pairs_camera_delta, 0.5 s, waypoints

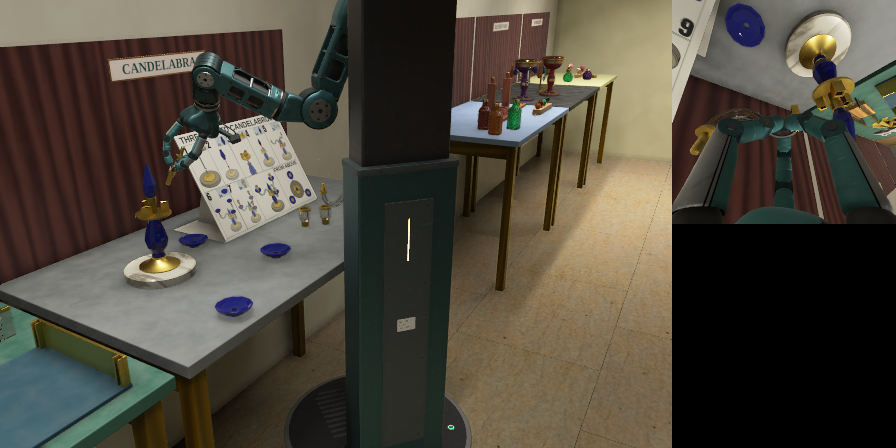R -381 -146 1412, -50 85 15, -31 -1 -95, 9, tips 0 -10 149, 9 5 149, -17 10 152. Base. Camera 587, -2 -94 -35

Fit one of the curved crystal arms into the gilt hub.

position x=-50 y=+7 z=-56 rotation rx=+12.6 ry=-21.7 rz=-21.8 grip=-3 thumb thumb_x=+0 thumb_y=+14 thumb_z=-8 index index_x=-22 index_y=-12 index_z=-17 middle middle_x=+30 middle_y=-17 middle_z=-20 | base forward=+0 left=+0 turn_left=+0.0
